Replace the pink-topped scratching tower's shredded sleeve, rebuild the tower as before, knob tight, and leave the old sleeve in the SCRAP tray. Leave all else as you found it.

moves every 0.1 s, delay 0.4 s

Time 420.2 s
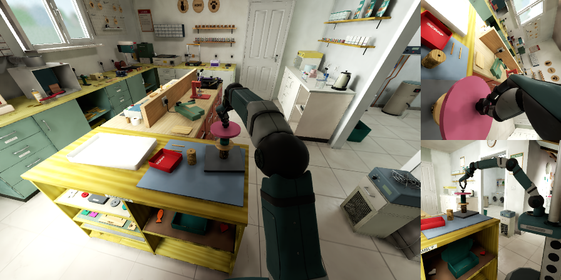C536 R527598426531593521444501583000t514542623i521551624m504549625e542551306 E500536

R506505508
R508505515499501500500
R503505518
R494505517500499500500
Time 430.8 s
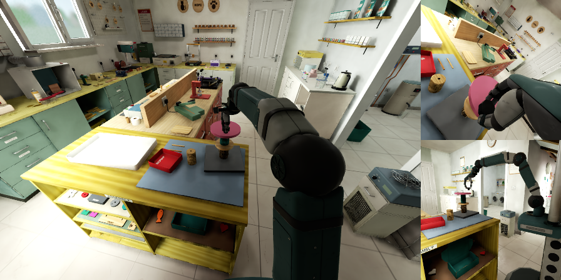C536 R523596405500600501486499599032t515521624i521568626m504568625e544543291 E500536

R497547479500499500500
R498549481
R498551484499499500500
R498551485
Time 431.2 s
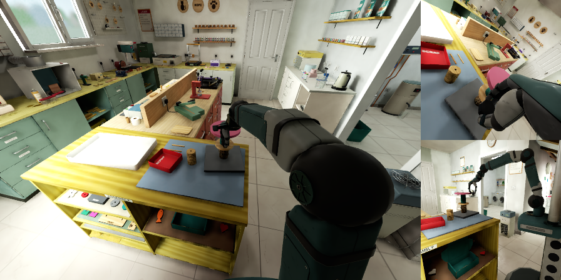C536 R522609391500600500484500599032t515521624i521568626m504568625e545538278 E500536

R498551486
R499550487500499500500t500514497i500490497
R499545489
R499540492
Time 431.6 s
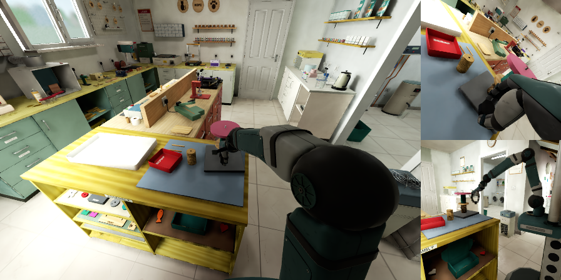C536 R521630383499600500483500598032t515521624i521568626m504568625e545537277 E500536

R499531495
R499522498
R500513500
R500509500
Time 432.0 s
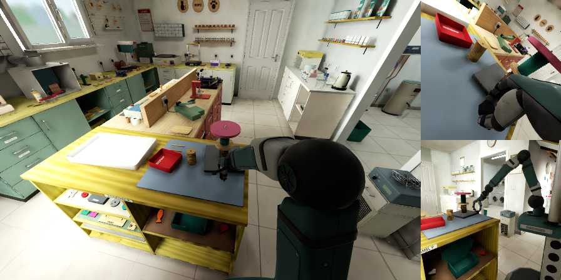C536 R521651378499600500482500598032t515521624i521567625m504568625e543540284 E500536

R500506500
R500505499
R500503500
R500501500
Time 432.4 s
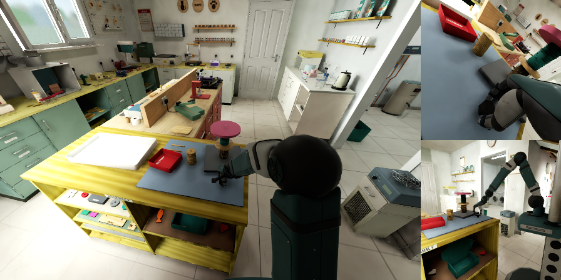C536 R521659377499600500482500598032t515521624i522567625m504568625e542542290 E500536

hold
hold
R500500500t501508499i500496499m500497499
R500499500t501500500i500500501m500499500
Rt500498500i500502500m500502500
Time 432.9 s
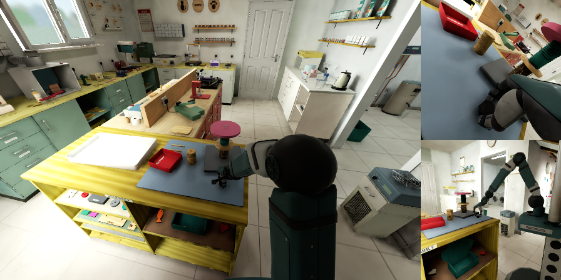C536 R521661377499600500482500598032t515520624i521567625m504568625e542543292 E500536

Rt500496500i500504500m500504500
Rt500493499i500511499m500511499
Rt500494500m500510500
Rt500498500i499507500m500506500
Rt500501500i499502500
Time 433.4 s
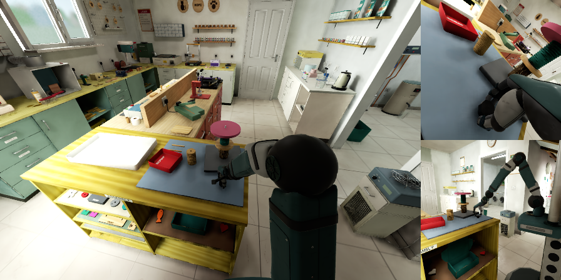C536 R521661377499600500482500598035t515518624i522569626m504569626e542543291 E500536

R500499500t500497500i500506500m500506500
R500493500t500484500i500517500m500517500
R500486501500501501500m500517500
R502480503502504503500
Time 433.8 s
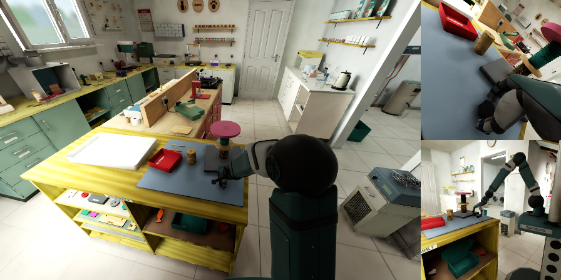C536 R521661377499600500482500598051t515513624i521579625m504579625e542543291 E500536

R505477508504509506500
R508477513506515511500
R511478518509519516500
R513480520510521518500
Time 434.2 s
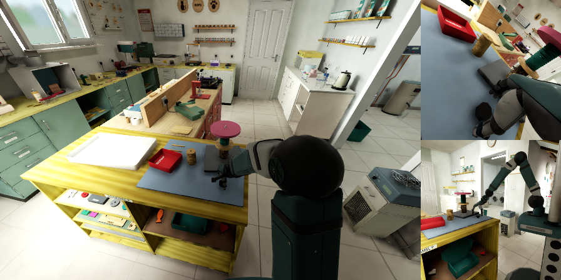C536 R521657377498600500483500599079t515500625i521594626m504594626e542542289 E500536

R513481520511521520500
R513482521512520521500
R513482521512519521500
R514483521511517521500
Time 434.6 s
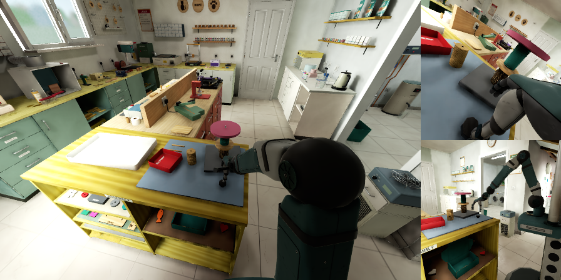C536 R523647384481597513507488599083t515497624i521596625m504596625e544540285 E500536

R513483521512516522500
R513484523513515524500
R512485524513514524500
R511485526513512525500
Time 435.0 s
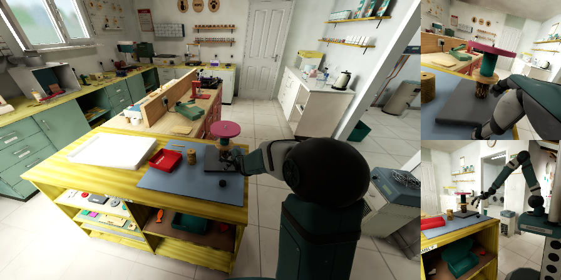C536 R528639394460584537541480589083t515497624i521596625m504596625e546540285 E500536

R510486527513511525500
R508488527512509524500
R506490525511506522500
R505493519509504516500
